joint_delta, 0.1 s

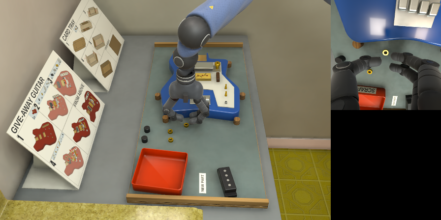R joints 114 26 -116 101 -71 18 -33, 775 -93 49, -1 0 -100, -96 -28 1, 19, tips 0 -21 158, 15 20 160, -15 20 160. Torso joints 545. Base. Camera 490 762 911, 29 -68 -67, -93 -35 -5

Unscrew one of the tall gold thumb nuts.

R540507485504502534567508t500496500i500504500m500504500 T501 B500500500
